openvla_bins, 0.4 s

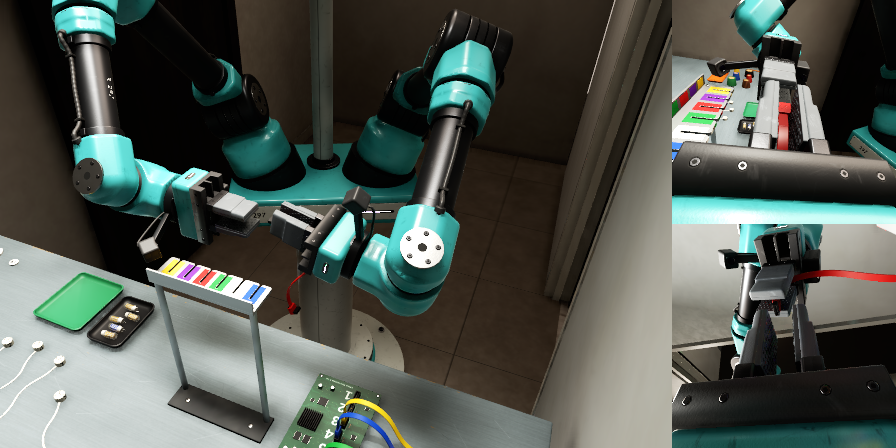R -129 -7 764, 91 26 -32, -1 80 59, 18. L -71 -5 739, -89 -42 19, 40 -53 74, 13. Camera 744, 0 -80 -59

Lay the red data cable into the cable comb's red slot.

149 128 120 128 128 128 47 128 128 128 128 128 128 0
